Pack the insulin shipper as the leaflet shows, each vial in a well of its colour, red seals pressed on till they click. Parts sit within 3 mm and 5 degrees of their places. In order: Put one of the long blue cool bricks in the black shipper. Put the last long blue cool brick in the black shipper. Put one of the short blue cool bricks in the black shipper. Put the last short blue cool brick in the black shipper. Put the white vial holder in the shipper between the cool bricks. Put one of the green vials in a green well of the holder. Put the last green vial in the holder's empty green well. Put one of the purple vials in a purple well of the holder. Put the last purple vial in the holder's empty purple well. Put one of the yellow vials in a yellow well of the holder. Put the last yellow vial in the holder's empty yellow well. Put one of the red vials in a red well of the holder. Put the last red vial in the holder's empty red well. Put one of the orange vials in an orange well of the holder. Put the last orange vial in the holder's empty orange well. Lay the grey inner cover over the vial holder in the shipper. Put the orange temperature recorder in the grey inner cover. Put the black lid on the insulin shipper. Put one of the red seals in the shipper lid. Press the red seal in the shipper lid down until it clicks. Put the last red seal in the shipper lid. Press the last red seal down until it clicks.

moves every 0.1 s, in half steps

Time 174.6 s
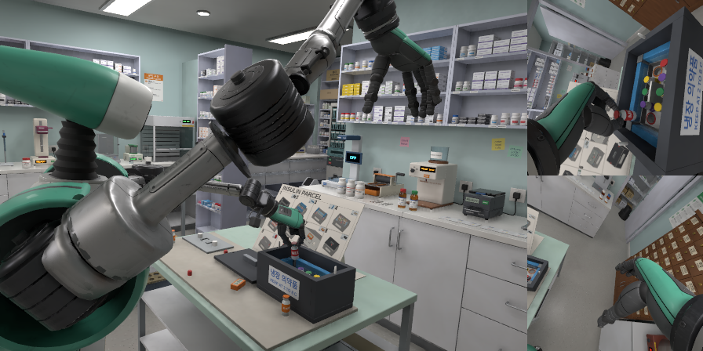C508 R561486418500600500593500537096t515488623i521606624m504606625r487607622l472604602e500492356 L530588516520589541402514517005t515468624i516440625m507455563r490457556l478458551e415542524

L496514501
hold
hold
L498514501502500499500
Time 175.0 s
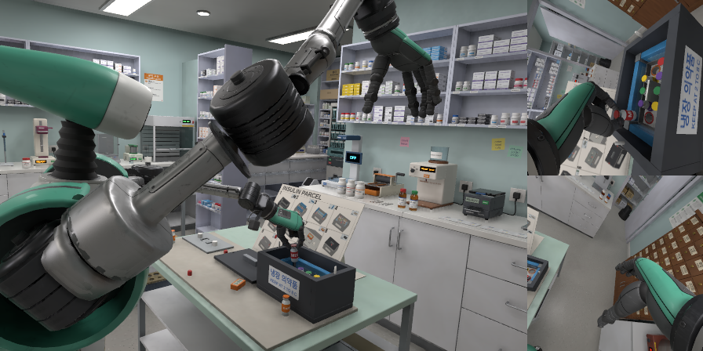C508 R561486418500600500593500537096t515488623i521606624m504606625r487607622l472604602e500492356 L530589516521589542403515517005t516467624i516440625m507455563r490457556l478458551e415542524

L497530499503500497500
L497538497504500494500
L497538497504500494500
L495538498504500494500
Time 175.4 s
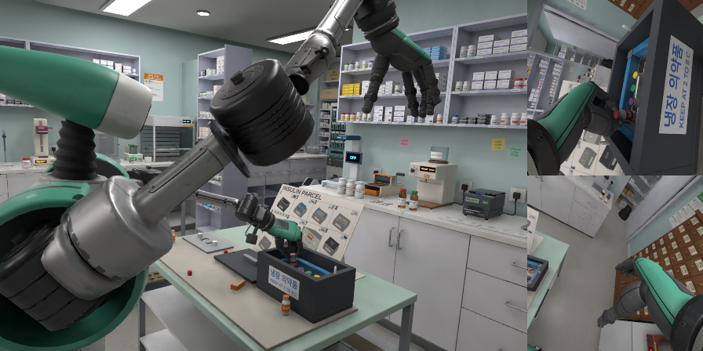C508 R561486418500600500593500537096t515488623i521606624m504606625r487607622l472604602e500492356 L529597515524587544403518517005t516467624i516440625m507455563r490457556l478458551e414545524

L497534497
L497524497501500497500
L495512498
L495504498
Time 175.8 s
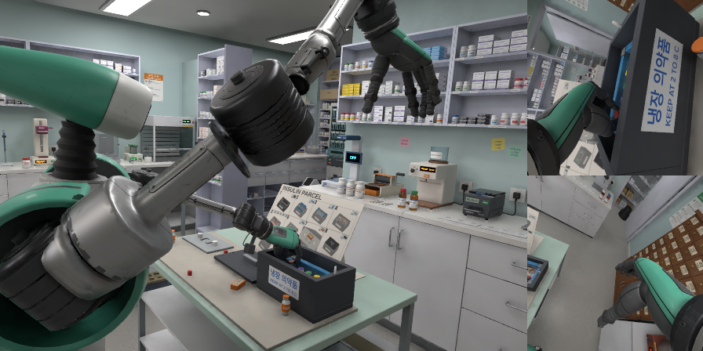C508 R561486418500600500593500537096t515488623i521606624m504606625r487607622l472604602e500492356 L528602515525586545403519518005t516467624i516440625m507455563r490457556l478458551e413547524

L497502497
L503502501495500508500
L508504505489500517500
L515510511483498523500
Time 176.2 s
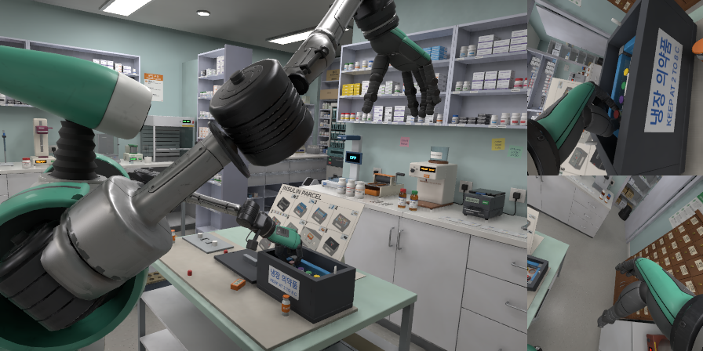C508 R561486418500600500593500537096t515488623i521606624m504606625r487607622l472604602e500492356 L529603516518590540402512517005t516467624i516440625m507455563r490457556l478458551e415547523

L515514511480500525500
L511508507487500516500e524490495
L503502503496500506500e512490498
hold
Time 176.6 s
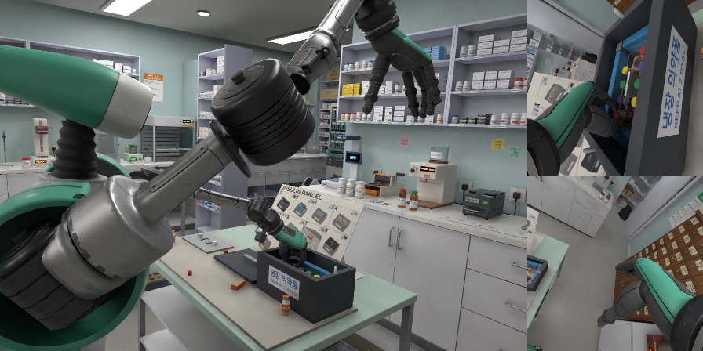C508 R561486418500600500593500537096t515488623i521606624m504606625r487607622l472604602e500492356 L531605517508594533401503516005t516467624i516440625m507455563r490457556l478458551e421545522

hold
Lt500492498i501508498
Lt500497499i500503499
Lt500501500i500499500
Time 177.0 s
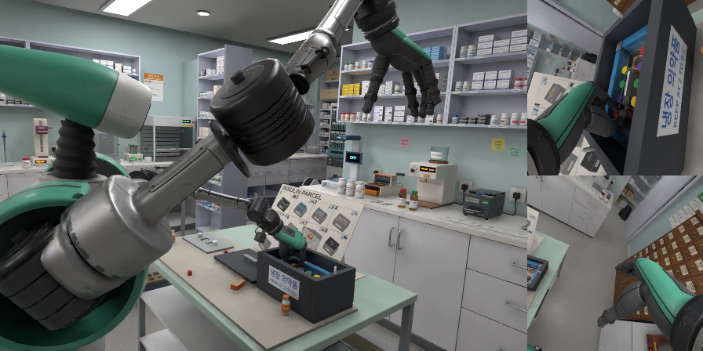C508 R561486418500600500593500537096t515488623i521606624m504606625r487607622l472604602e500492356 L531605517509594533401503516006t515468624i515439625m507455563r490457556l478458551e421545522

Lt500501500i500499500
Lt500502500i500498500
Lt500502500i500498500
Lt501502500
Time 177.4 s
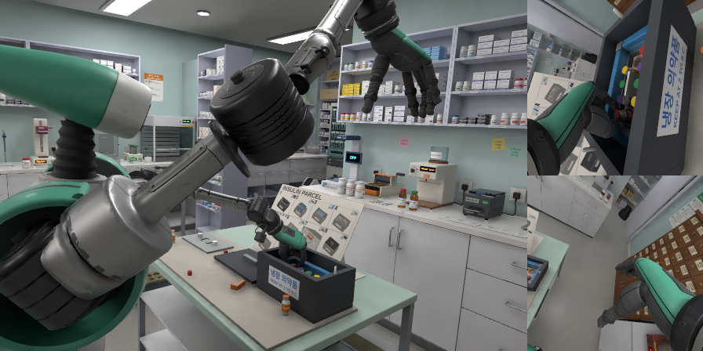C508 R561486418500600500593500537096t515488623i521606624m504606625r487607622l472604602e500492356 L531605517509594533401503516010t516471624i515436626m507455563r490457556l478458551e421545522

Lt500501500i499498500m500500501r500501501l500500501
Lt500501500i500498500m500501505r500502503l501502503
hold
Lm500501505r500502503
Lr500500502l500500502
Lr500500502
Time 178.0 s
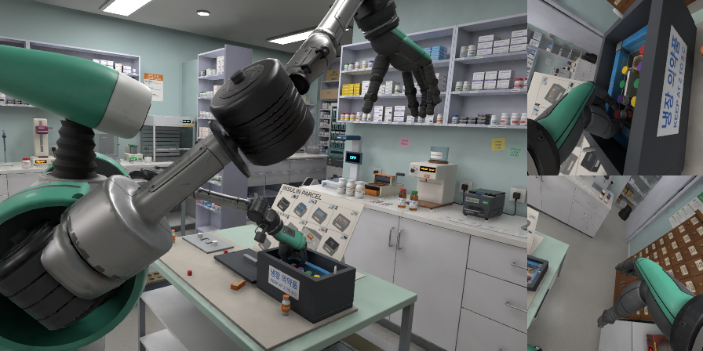C508 R561486418500600500593500537096t515488623i521606624m504606625r487607622l472604602e500492356 L531605517509594533401503516010t516471624i515434626m507457569r490459560l478460555e421545522

L499496498l500500501
L499478498
L500452500m500500501r500500502l501500501
L497418503m499500502l500500502
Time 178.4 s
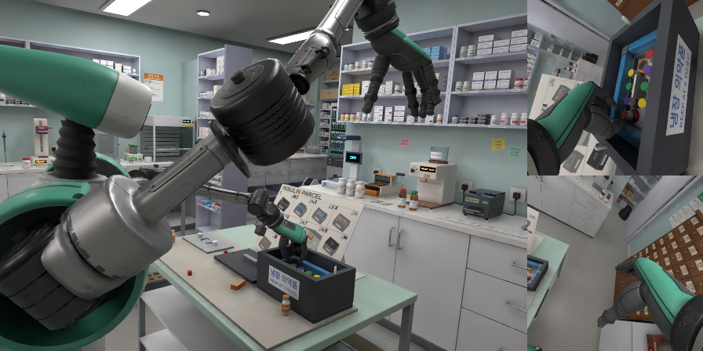C508 R561486418500600500593500537096t515488623i521606624m504606625r487607622l472604602e500492356 L531598517509594533401503516011t516471624i515434626m507457569r490459562l478460556e421543523

L490392508500498500500r500501503
L462396529500490500500m500500502r500501503l500500502
L431420554500482500500m500500502r500500502
L409456571500476500500m500500502r500500502
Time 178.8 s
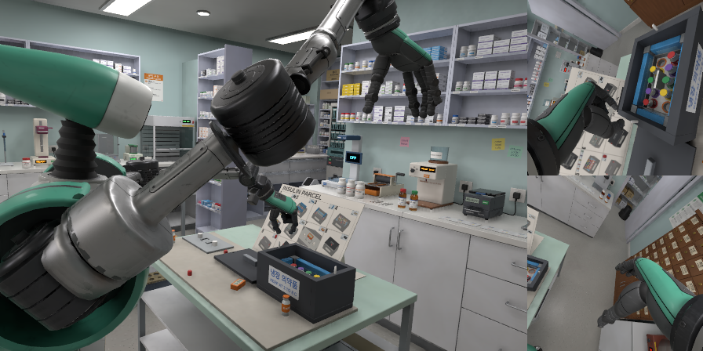C508 R561486417500600500593500537096t515488623i521606624m504606625r487607622l472604602e500492356 L520578525506594534400504506011t516472624i515434626m506457572r490460565l478460558e412538524

L400486581501474502500m500500502l501500501
L397506584499472503500m500500502
L399516583498472501500l500501501
L399520583500474500500l500501501
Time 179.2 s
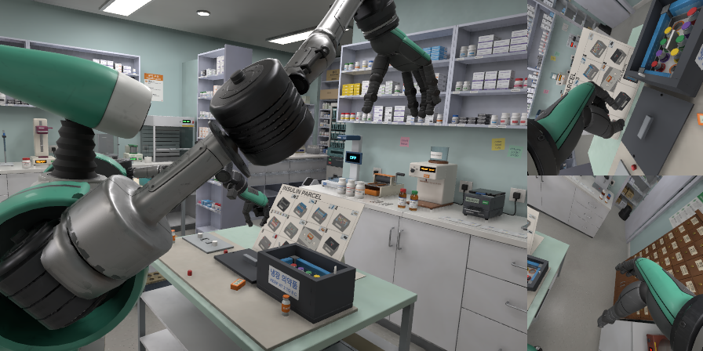C508 R561486418500600500593500537096t515488623i521606624m504606625r487607622l472604602e500492356 L498580543499594534401504486011t516472624i515434626m506457574r490460566l478460559e392538524

L399520583501474502500
L398522581501472502500
L398520581500472500500e434502478
L398522581500474500500e437504475
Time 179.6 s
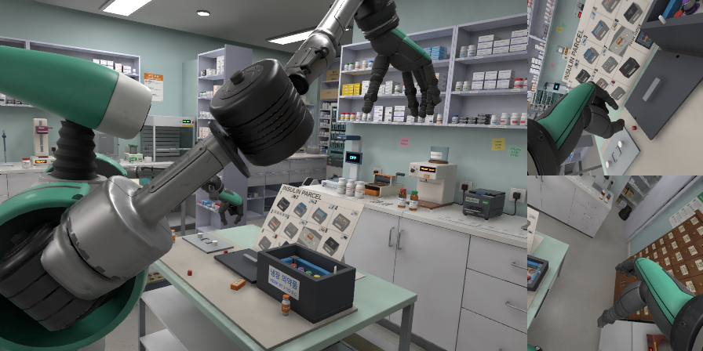C508 R561486418500600500593500537096t515488623i521606624m504606625r487607622l472604602e500492356 L475584561492594533406504466011t516472624i515434626m506457574r490460566l478461560e375538519

L399520583500474500500e448504475
L399520583501472502500e455502477
L398522581501472502500e464502479
L398520581500474500500e466500479
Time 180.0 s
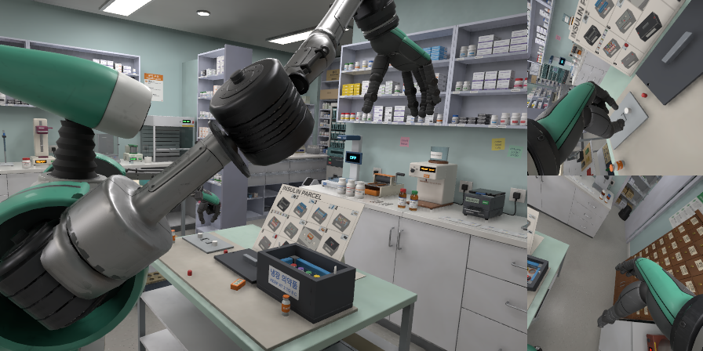C508 R561486418500600500593500537096t515488623i521606624m504606625r487607622l472604602e500492356 L453589579485594531415503448011t516472624i515434626m506457574r490460566l478461560e365539513

L399520583500474500500e477500485
L397522584501472502500e482498487
L399520583501472502500e488500492
L400522581500474500500e497502499
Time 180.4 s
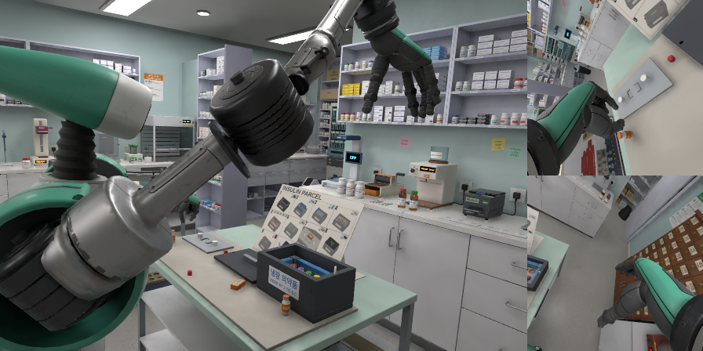C508 R561486418500600500593500537096t515488623i521606624m504606625r487607622l472604602e500492356 L430594597479594527427503431011t516472624i515434626m506457574r490460566l478461560e361539511

L405524577502476499500e500502500
L425528561503480501500
L452524542500486500500
L478514521
